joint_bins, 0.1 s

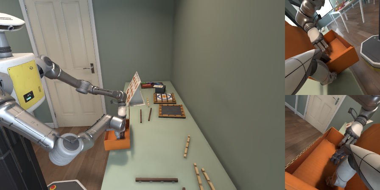R joints 45 17 -68 83 63 -49 -24, 547 100 799, 0 0 -100, 3 100 0, 50, tips 13 18 134, 25 85 136, 7 84 135, -11 84 131. L joints 23 44 -32 91 82 -70 -63, 555 274 809, 0 0 -100, -4 100 0, 21, tips 18 -47 131, 25 -84 135, 7 -85 135, -11 -84 132. Torso joints 836. Base. Camera 651 -824 1524, 7 92 -39, 100 -8 -2

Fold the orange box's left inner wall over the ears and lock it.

128 128 128 128 128 128 128 118 128 129 128 128 128 128 128 128 128 128 128 128 128 128 128 128 128 128 128 0 128 128 128 128 128 128 128 128 128 128 129 128 128 128 128 128
